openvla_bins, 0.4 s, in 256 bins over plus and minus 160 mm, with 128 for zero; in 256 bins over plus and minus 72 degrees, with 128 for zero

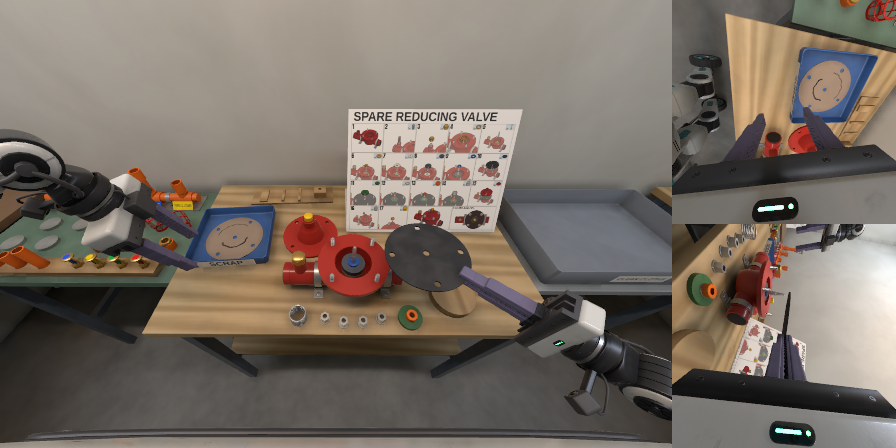R 252 101 434, -74 -47 49, -4 -69 -73, 2. L -318 52 484, 23 50 84, -31 -78 55, 71. Base. Head 0 48. Camera 564, 0 -67 -74

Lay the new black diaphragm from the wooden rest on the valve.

88 107 147 127 106 102 0 150 138 108 134 158 189 142 128 128 128 128 128
